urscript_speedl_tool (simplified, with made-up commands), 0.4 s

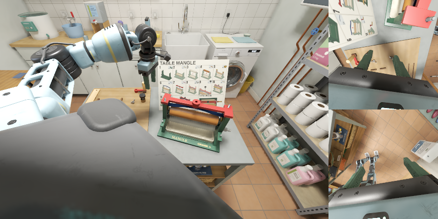R 413 247 -151, -1 100 0, 71 0 -70, 110. L -68 347 521, 1 100 -1, -36 0 -93, 58. Base. Head 45 46. Camera 575, 0 72 70, 100 0 0

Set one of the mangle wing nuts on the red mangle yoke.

right: speedl(in_tool([0.000, 0.000, 0.000, 0.00, 0.00, 0.00]), a=5)
right: rq_move(0)
left: speedl(in_tool([-0.178, -0.033, 0.130, -0.01, 0.01, 0.05]), a=5)
left: rq_move(121)
set_base([0.000, 0.000, 0.000])
set_head([0.00, 0.00])
